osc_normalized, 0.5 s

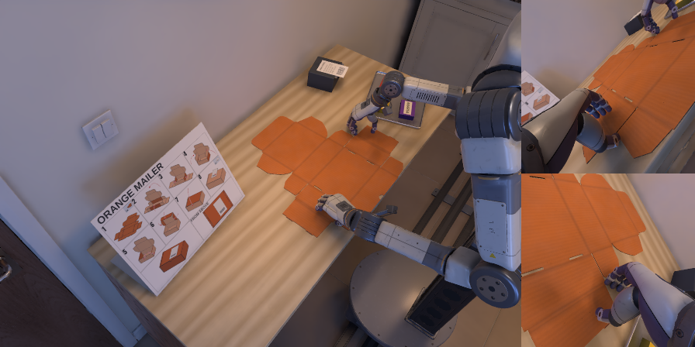R 430 -165 22, -22 -12 -97, 84 48 -25, 47, tips 15 16 124, 21 78 125, 4 78 125, -12 78 122, -27 81 109. L 316 219 23, 26 -9 -96, -89 37 -28, 45, tips 15 -17 124, 21 -77 125, 4 -78 125, -12 -78 122, -27 -80 109. Base. Camera 54 896 1103, 40 -48 -78, -77 -64 0

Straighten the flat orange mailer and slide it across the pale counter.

[0.027, -0.008, 0.006, 0.000, 0.000, 0.000, -0.02, 0.000, 0.000, 0.000, 0.000, 0.000, 0.000, 0.000, 0.000, 0.000, 0.000, 0.000, 0.000, 0.000, 0.000, 0.000, 0.003, 0.042, 0.028, 0.000, 0.000, 0.000, -0.17, -0.004, 0.014, 0.002, 0.000, 0.000, 0.000, 0.000, 0.000, 0.000, 0.000, 0.000, 0.000, 0.000, 0.000, 0.000, 0.000, 0.000, 0.000]
